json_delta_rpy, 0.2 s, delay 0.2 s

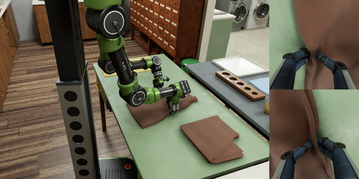R 434 93 816, -3 8 -100, 35 -93 -9, 2, tips 0 -9 142, 12 9 144, -12 10 144. L 379 265 815, 3 -8 -100, 31 -95 9, 1, tips 0 9 142, 12 -8 144, -12 -9 144. Base. Camera 136 -1063 1687, 5 85 -52, 100 -6 0

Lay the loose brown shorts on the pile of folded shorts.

{"right": {"position": {"x": 0.0, "y": 0.2, "z": 12.7}, "rotation": {"roll": 0.0, "pitch": -0.2, "yaw": 0.0}, "grip": 0.00}, "left": {"position": {"x": -0.8, "y": 0.0, "z": 12.2}, "rotation": {"roll": -0.1, "pitch": -0.2, "yaw": 0.0}, "grip": 0.00}}
